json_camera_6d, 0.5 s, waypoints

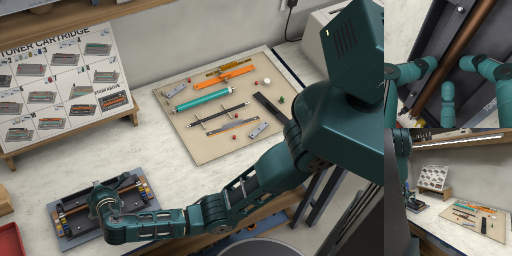R -274 225 1320, -24 15 96, 37 93 -5, 34, tips 0 -25 152, 22 13 152, -22 13 152. Base. Camera 1252, 3 -60 -80
{"arm": {"position": [-0.274, 0.225, 1.320], "rotation": [0.896, -0.344, 0.280, 0.372, 0.927, -0.054], "gripper": 0.034, "thumb": [0.000, -0.025, 0.152], "index": [0.022, 0.013, 0.152], "middle": [-0.022, 0.013, 0.152]}, "base": [0.000, 0.000, 0.000]}

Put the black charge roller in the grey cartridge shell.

{"arm": {"position": [-0.231, 0.161, 1.298], "rotation": [0.943, -0.255, 0.215, 0.288, 0.948, -0.135], "gripper": 0.034, "thumb": [0.000, -0.025, 0.152], "index": [0.022, 0.013, 0.152], "middle": [-0.023, 0.013, 0.153]}, "base": [0.000, 0.000, 0.000]}
